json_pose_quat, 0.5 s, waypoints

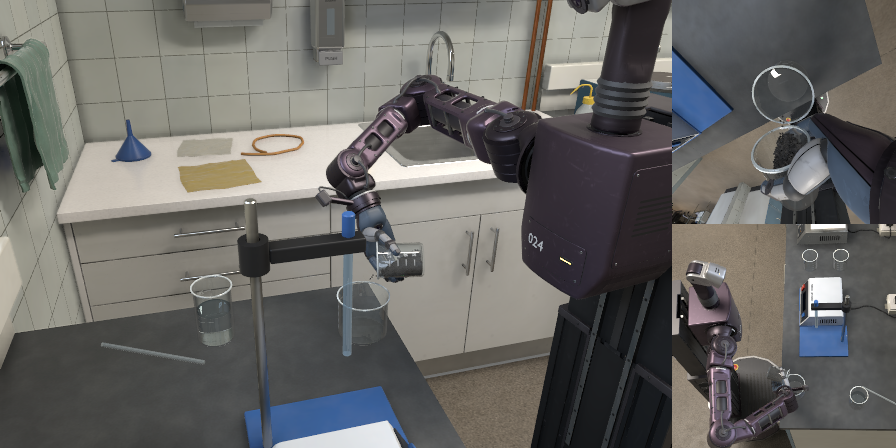R 263 -205 1049, -14 98 -14, -11 -16 -98, 47, tips 13 8 104, 18 66 105, 3 70 106, -11 71 102, -23 67 92. Camera 678 544 1546, -34 -83 -44, -93 38 0
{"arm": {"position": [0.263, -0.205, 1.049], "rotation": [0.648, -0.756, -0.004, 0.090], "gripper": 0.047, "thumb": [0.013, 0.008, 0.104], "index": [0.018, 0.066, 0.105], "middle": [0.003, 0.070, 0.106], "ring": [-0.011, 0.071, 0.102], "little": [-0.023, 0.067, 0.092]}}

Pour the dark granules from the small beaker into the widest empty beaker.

{"arm": {"position": [0.270, -0.204, 1.048], "rotation": [0.674, -0.729, 0.064, 0.107], "gripper": 0.032, "thumb": [0.015, 0.046, 0.094], "index": [0.017, 0.046, 0.101], "middle": [0.003, 0.057, 0.103], "ring": [-0.011, 0.067, 0.102], "little": [-0.023, 0.065, 0.092]}}
